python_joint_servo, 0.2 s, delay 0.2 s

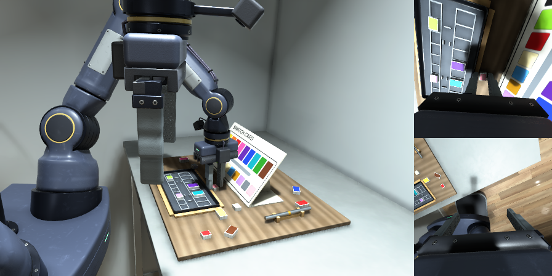R joints -37 -2 -14 97 -19 93 23, 340 -200 287, 0 0 -100, 0 -100 0, 110. L joints -1 26 -2 111 -27 47 137, 425 232 31, 0 0 -100, 88 48 1, 22. Torso joints 430. Base. Camera 385 -518 406, 2 95 -31, 100 -1 4
right.servo_j([-0.638, -0.029, -0.241, 1.688, -0.329, 1.620, 0.404])
right.gripper.move(0.110)
left.servo_j([-0.024, 0.447, -0.039, 1.930, -0.471, 0.812, 2.399])
left.gripper.move(0.022)
torso.move(0.430)
base.move(0.000, 0.000, 0.000)

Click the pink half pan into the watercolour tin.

left.servo_j([-0.023, 0.439, -0.035, 1.923, -0.463, 0.829, 2.389])
left.gripper.move(0.000)
